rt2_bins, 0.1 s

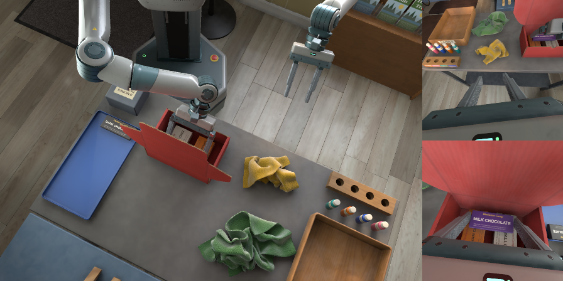R 689 66 58, 57 -27 -78, -43 -90 1, 125. L 517 447 185, 62 -17 -77, -26 -97 0, 60. Base. Camera 1079 112 1224, -35 4 -93, -1 100 5

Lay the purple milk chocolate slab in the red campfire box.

0 128 128 127 128 128 128 0 128 128 128 128 128 128 136 128 128 128
